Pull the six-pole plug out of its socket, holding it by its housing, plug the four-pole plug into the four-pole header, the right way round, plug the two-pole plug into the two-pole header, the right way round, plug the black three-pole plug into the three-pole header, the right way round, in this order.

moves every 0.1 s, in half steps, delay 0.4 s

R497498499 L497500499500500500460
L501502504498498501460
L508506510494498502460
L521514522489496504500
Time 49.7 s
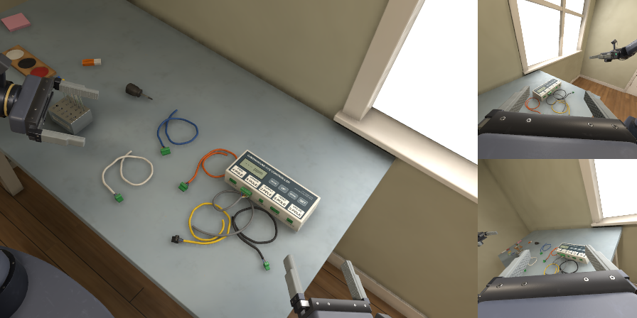C551 R552662326485515598594532509110e502601266 L442649389597524500499505400110e346595334

L532524532483492507500
L543534543478488511460
L551542548475484514468
L561550551474482515500
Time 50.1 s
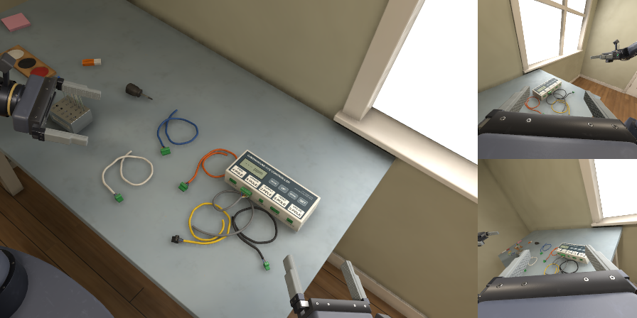C551 R551662326485515598594532509110e502600266 L444650391597525501500502400102e347595335

L563554546474482515500
L567560540474482517500
L570562535474480517500
L572566530477480518500
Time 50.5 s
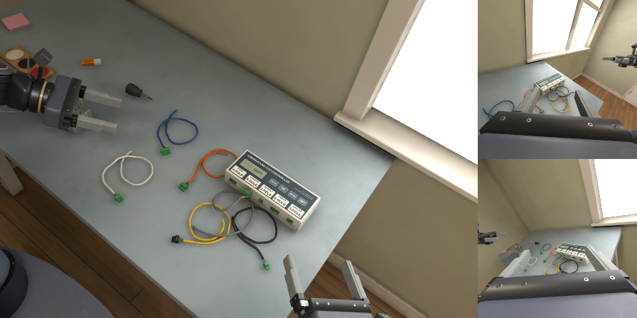C551 R551662326486515598594532509110e502600266 L454657400594533505510486401070e353595348

L572568523481478518500
L571572515484478519500
L570574509486478519500
L568574503490478519500
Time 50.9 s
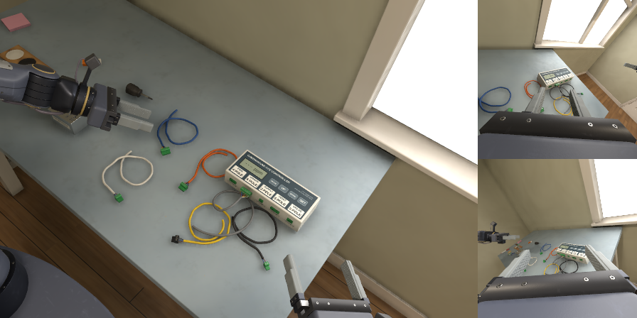C551 R552662326486515598594532509110e502600266 L469671408589545509525469408048e364597365

L568574497492478518500
L567578491497478520500e582544543
L564576488502476521500e578554544
L560572483507476519500e585554529
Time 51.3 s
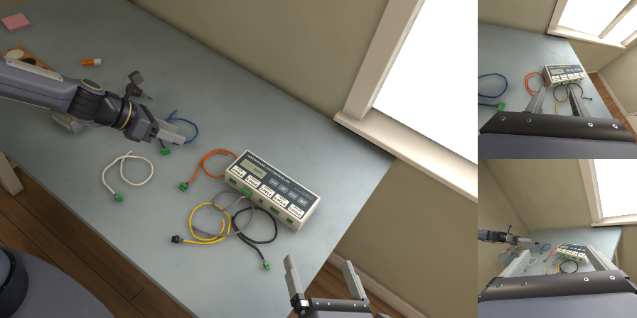C551 R552662326486515598594532509110e502600266 L484686411580558515543464417048e380601376

R497498499 L561572476511476517500e602550507
L557566471517478515500
L556560467522478513500
L553544466527480509500
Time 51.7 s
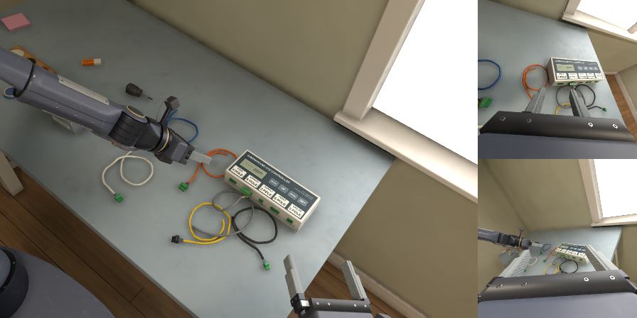C551 R552662326486515598594532509110e502600266 L499703410567570527561470426048e398610385

L551528465529482503500
L546510469529488497500
L539498474526492494500
L531492481522496496500
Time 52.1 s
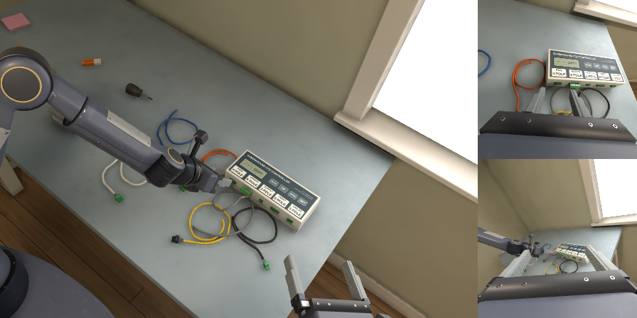C551 R552662326486515598594532509110e502600266 L510715404555572542573484433048e419620383

L521492487516498496500
L510492494509498496500
hold
hold
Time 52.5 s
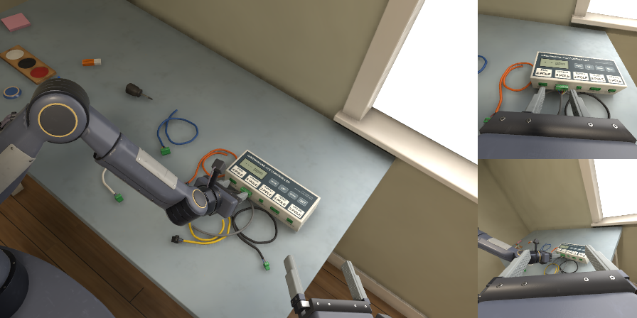C551 R552662326486515598594532509110e502600266 L521719397550560562579498439048e436628373

hold
hold
hold
L496498500
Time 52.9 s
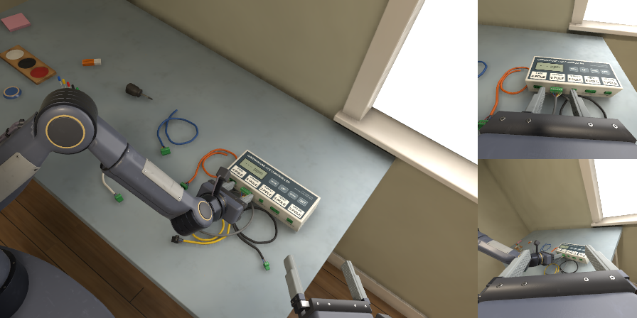C551 R552662326485515598594532509110e502600266 L523718396550556566580500440048e440630370

hold
L496498500
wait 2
L501504502500500500497
L503514507
L508526514
L510532520
L512530519
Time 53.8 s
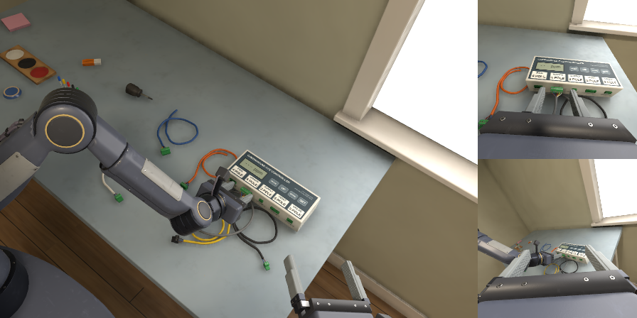C551 R552662326485515598594532509110e502600266 L523718396550556566580500440048e439630370

L509524518
L507514512
L503508507
hold
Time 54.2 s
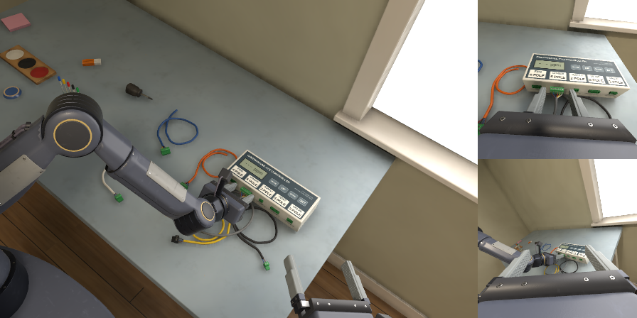C551 R552662326485515598594532509110e502600266 L525723399550556566580500440045e442634371

hold
hold
L497498499500500500460
L497498499500500500460
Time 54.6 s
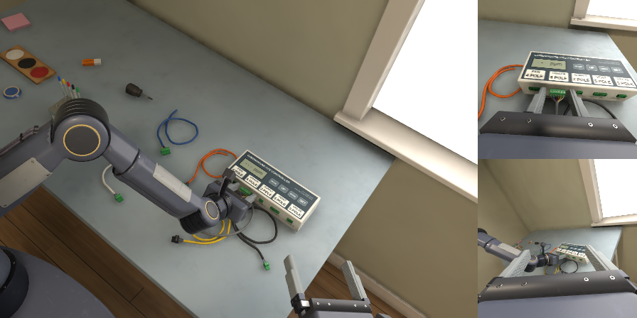C551 R552662326485515598594532509110e502600266 L527727402550556566580500440045e443638372

L497498499500500500460
hold
hold
L498498501500500500469
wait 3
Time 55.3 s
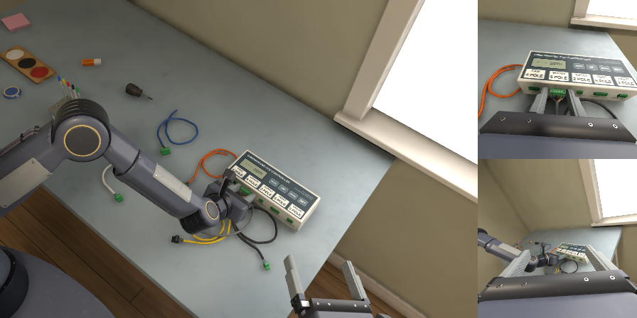C551 R552662326485515598594532509110e502600266 L527727402550556566580500440031e443638372

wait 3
L494496496500496500500
L493494492500492500500
L490494491500492500500
L490492491502498499500
L491492493502510499500
L490492491500520500500
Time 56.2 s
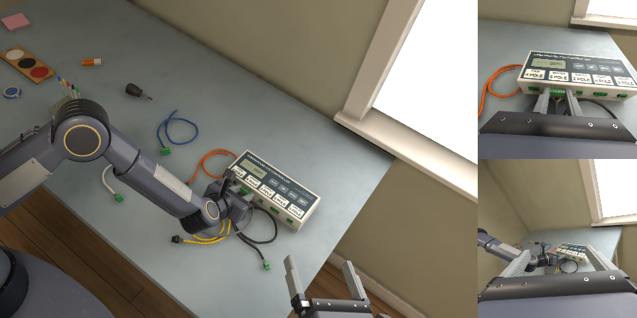C551 R552662326485515598594532509110e502600266 L527727402550556566580500440030e443638372

L490492491500516500500
L490492491500504500500
R497498499 L492492490500486500500
L492492490500472500500
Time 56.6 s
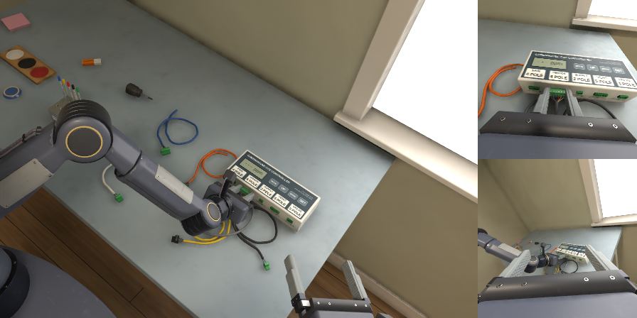C551 R552662326485515598594532509110e501600266 L527727402548556567581500442030e443638372

L491492488500476500500
L492492490502494499500
L490492491502514499500
L488492492500528500500
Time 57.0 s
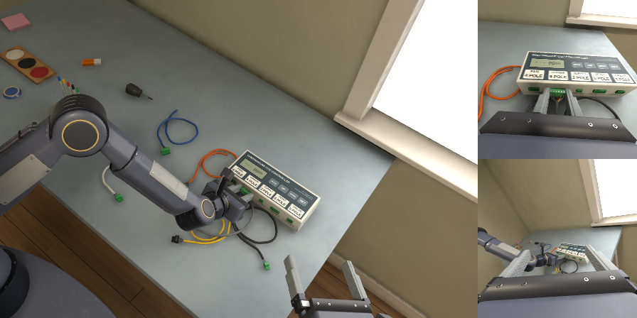C551 R552662326486515598594532509110e501600266 L527727401552556564578500437030e442637373

L488492492500522500500e482480509
L490494491500504500500
L493494492500484500500
L495494493500472500500
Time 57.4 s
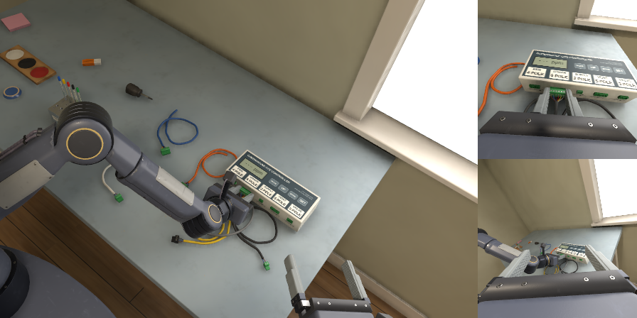C551 R552662326485515598594532509110e501600266 L526727401548556568581500442030e444638371

L498496494502478499500
L499500496500492500500
L496500495500506500500
R496498500 L493502494500514500500
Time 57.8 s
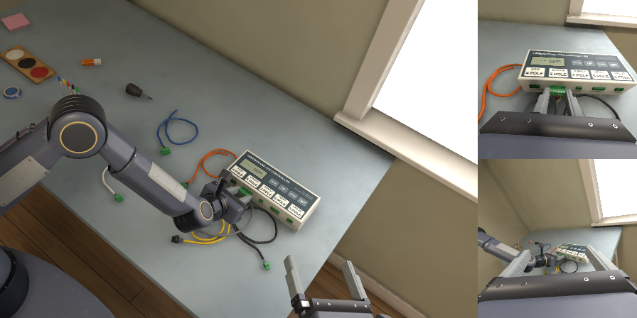C551 R552662326486515598594532509110e501600266 L525727400551557564578500438030e442636371

L493502494500512500500
hold
hold
hold
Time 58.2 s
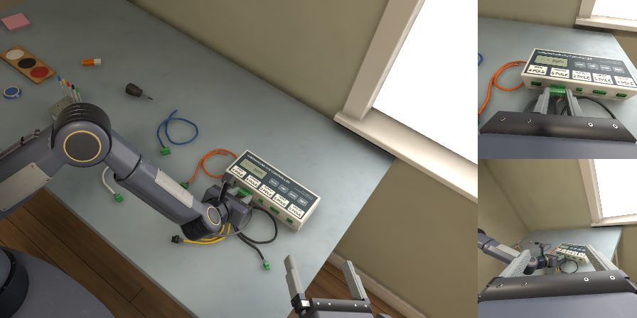C551 R552662326485515598594532509110e502601266 L525726399546556569583500445030e444637369

L495500493500498500500
L493500483500496500500
L490504470500492500500
L488506459500488500500
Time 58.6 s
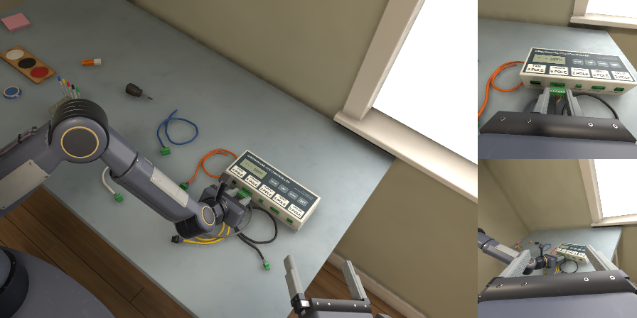C551 R552662326485515598594532509110e502601266 L525727399550556566580500440030e443636370

L489510461500488500500
L491514471500492500500
L495516487
L498518494500498500500
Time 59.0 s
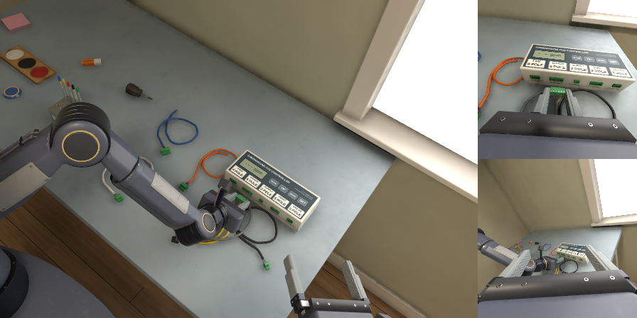C551 R552662326485515598594532509110e502601266 L524728395548556568582500442030e444636368

L497514499
L497508499
hold
L497504499
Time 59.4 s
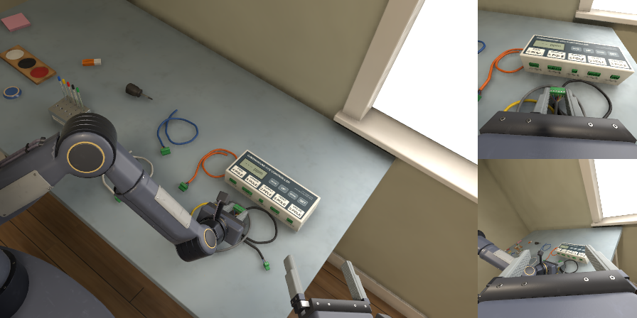C551 R552662326485515598594532509110e502601266 L523731389543556570585501447030e447639364

hold
hold
L497500499500500500516
hold
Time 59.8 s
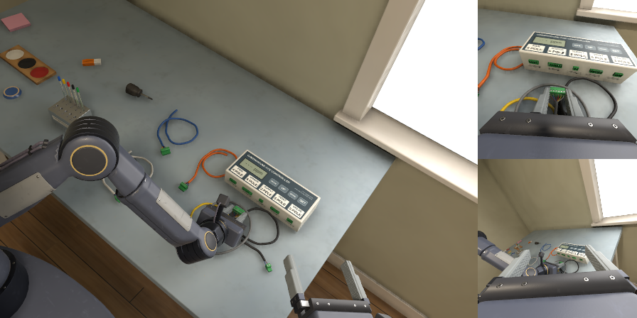C551 R552662326485515598594532509110e502601266 L522733389543556571585501448030e448640364

hold
hold
hold
hold
R493500505501496497460 L497490497
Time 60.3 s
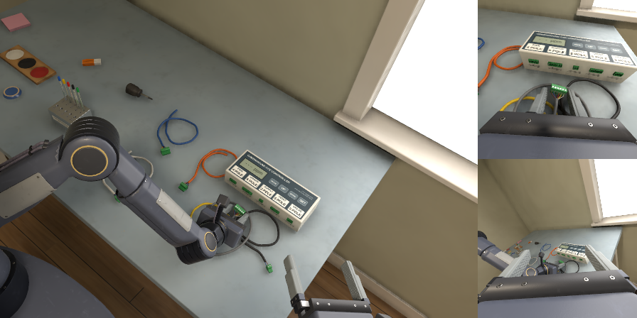C551 R552662326485515598594532509110e502601266 L522733389543556571585501448046e449640364

R487506511500492494460 L493482494
R478512521500484489460 L489470489500502500500
R469518531499478487500 L482460488500504500500
R462522541500472483460 L469450493500508500500
R458528545501468480460 L454444503498512501500
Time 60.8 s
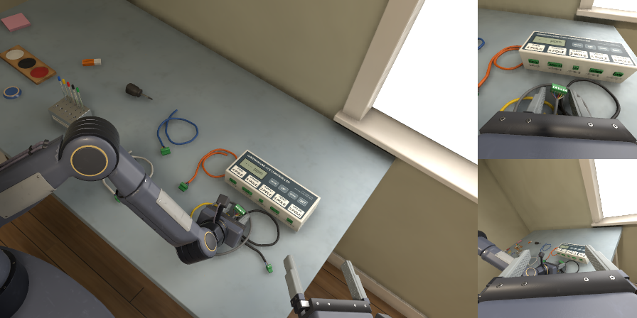C551 R551662326485515598594531510110e502601266 L522733389543556571585501448046e448640364

R458530545500466478467 L440444517498516501500
R458530547500466478500 L429446528498522501500
R458530547500466478500 L423448533498524501500
R458530545498466479500 L420450536499526503500
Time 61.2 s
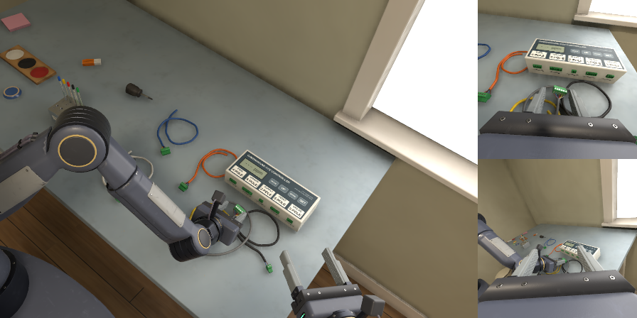C551 R546666332472517594594523524071e506602268 L519725387545556569583501445046e444633364

R459530542498466479500 L420452536499526503500
R458530545500466478500 L419452539497528503500
R459530544500466478500 L418454537496528501500
R459530544500466478500 L416454538498528501500
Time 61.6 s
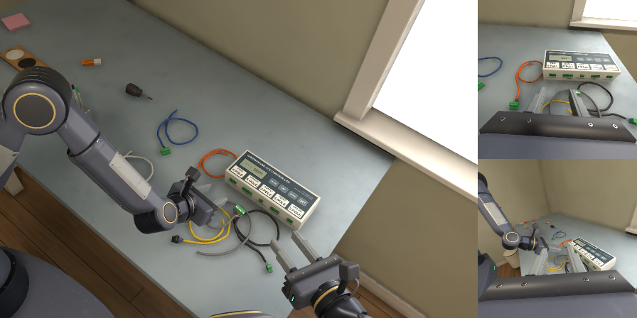C551 R539672341454522586589510545038e512606273 L507715391553557562576501435046e427618372

R461530543500468478500 L416458538499528503500
R461530543500468478500 L416460538499526503500
R465528537499470481500 L423466533499524503500
R470524533498474484500 L432470529499522503500
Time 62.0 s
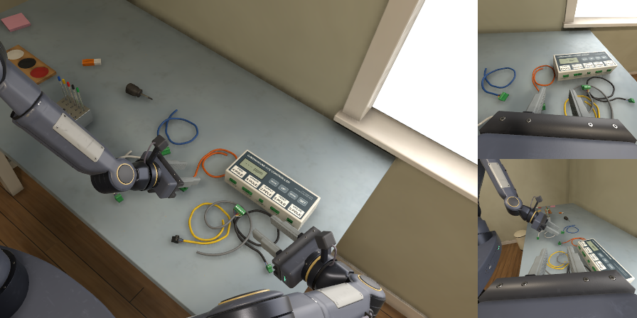C551 R530680352436532570573496568038e516609280 L488704400565559548559500420046e402607379

R475522529500476485500 L439474526499520503500
R476520527501478487500 L443478525498518501500
R475520525499480487500 L442480527498518501500
R476520527499480486500 L440480528499518503500
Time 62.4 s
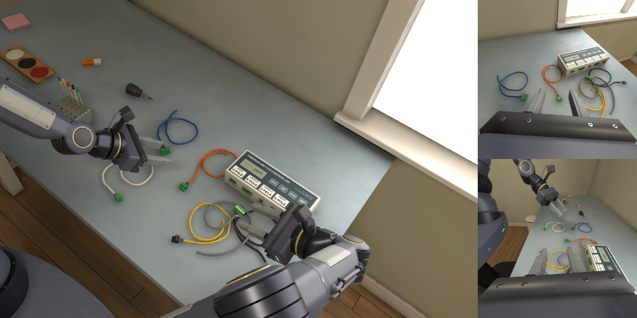C551 R523685360428540556556487582038e519613288 L474696407571561536545501411046e376603379

R474522532500476485500 L432476529499522503500
R473526534502472482500 L426474531498524501500
R468530539501468480500 L423476535498524501500
R467532541500466478500 L426476531500524500500
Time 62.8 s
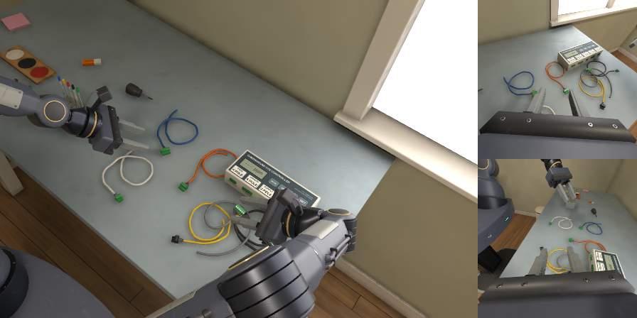C551 R517691367424549542538482591038e520615295 L460691413575562524530500405046e357606379

R467532541500466478500 L445482524500518500500
R469532542500466478500 L461488515500512500500
R469532542500468478500 L481494506
R471532542500468478500
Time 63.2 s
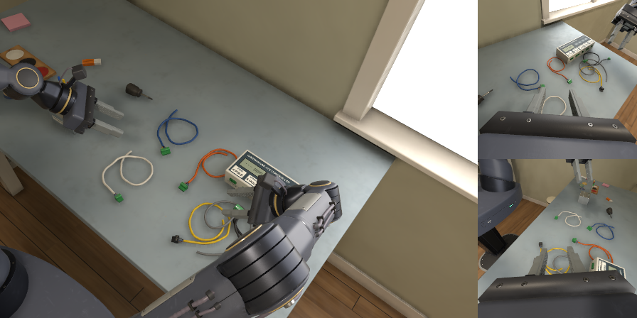C551 R511697374424559526516478596038e520619304 L445686420576564511514500401046e340613378

R469532542500466478500 L499498498
R471532542500466478500
R469532542500466478500
R472530543500466478500
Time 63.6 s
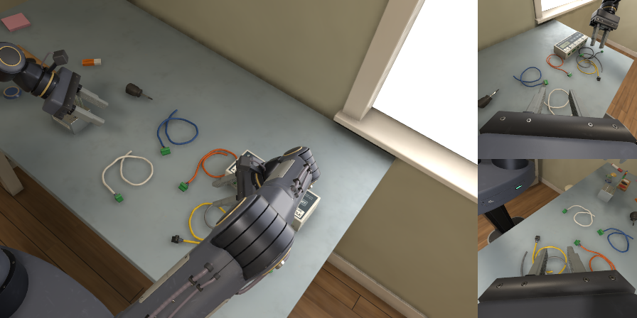C551 R506703383428569510492478597038e517623317 L436683423577564503504500400046e334615376

R472530543501466480500
R472530543501468480500
R472532543500466478500
R475530544500466478500
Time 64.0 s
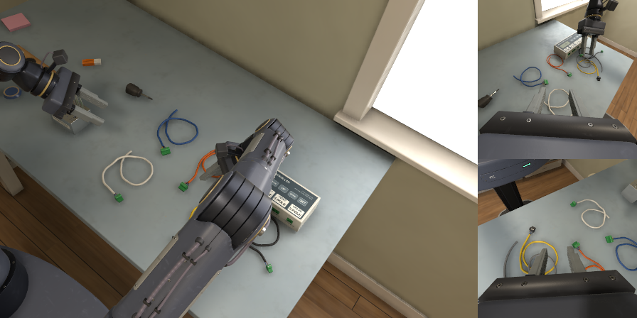C551 R499711393441580491462482591038e510629331 L436683424577564503504500400046e334615376

R475528540501470480500
R479524534502474482500
R484518526501478487500
R490512517501486491500
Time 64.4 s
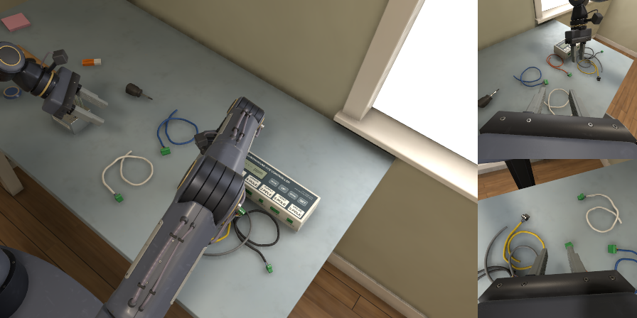C551 R494716402455587480442489580038e501637344 L436683424577564503504500400046e334615376

R495506509500492496500
hold
hold
hold
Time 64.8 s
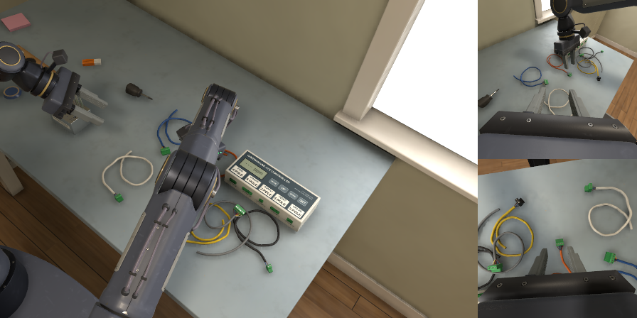C551 R488723411474592471424499565038e491646353 L436683424577564503504500400046e334615376

hold
hold
R502496495 L503498497
L505498496
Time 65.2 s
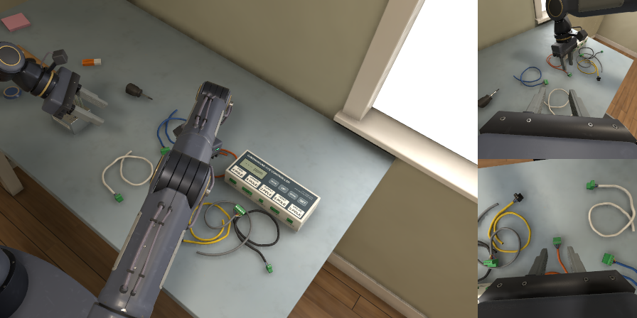C551 R488723412477593470421500562038e489648355 L436683424577564503504500400046e334615376

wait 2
R498506494500500500497
R497514493
R494522491500498500500
R494528490500496500500
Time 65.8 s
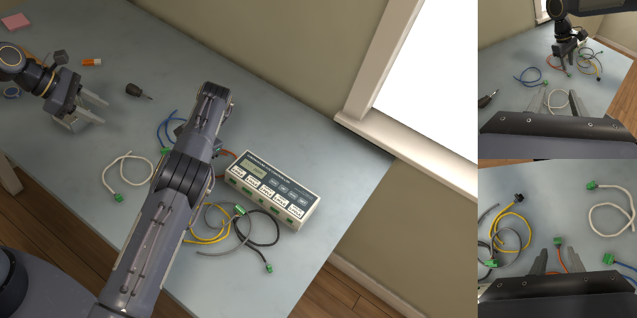C551 R488723412477593471421500562038e489648354 L437683423577564503504500400046e335615376

R494532490
R494530491
R495524493
R498520494
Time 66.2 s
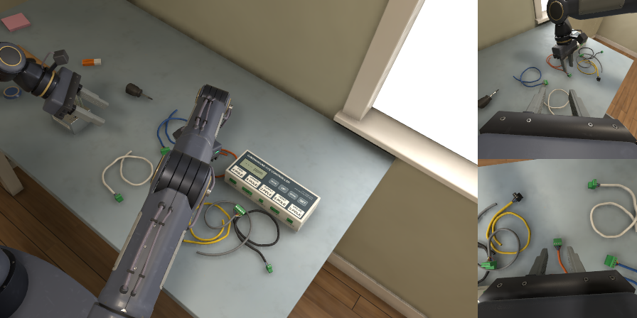C551 R487726411477593470421500562035e489648354 L436683423577564503504500400046e335615376

R500514496
R500508496
R499502496
hold
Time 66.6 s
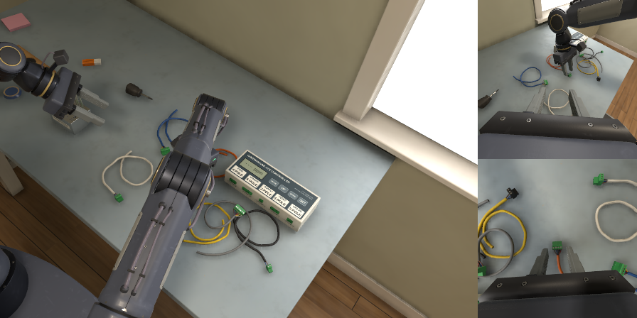C551 R486732410477593470420500560035e489650355 L436683423577564503504500400046e335615376

hold
hold
R501498497500500500464
hold
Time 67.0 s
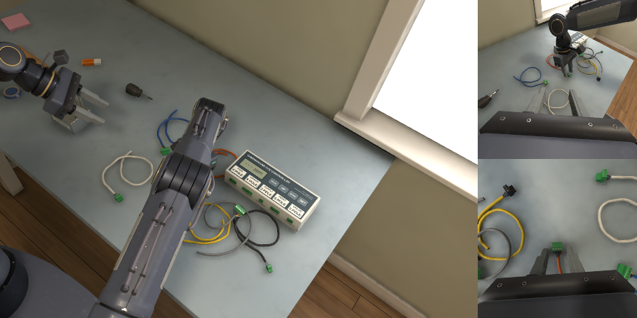C551 R486735409477593470420500561035e489650355 L436683423577564503504500400046e335615376

hold
hold
hold
hold
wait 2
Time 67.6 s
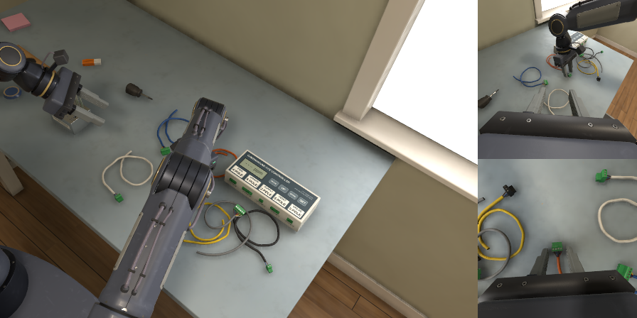C551 R486735409478593470420501561027e489650355 L436683423577564503504500400046e335615376

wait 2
R499492498
R501486497502498499500
R503476492502494499500
R507470486500488500500
R513464480500478500500
R520464475500470500500
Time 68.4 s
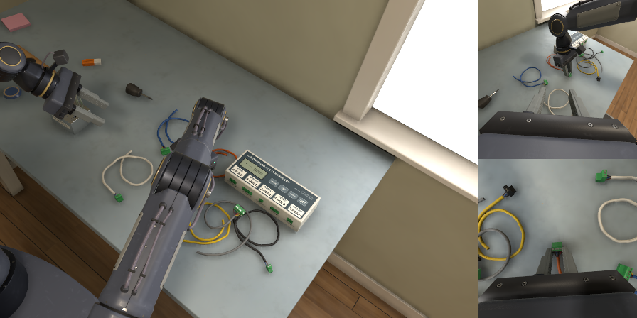C551 R486734409478593470420501561019e489650355 L436683423577564503504500400046e335615376

R524466469500466500500
R525468466500462500500
R527472466500460500500
R526478468500460500500
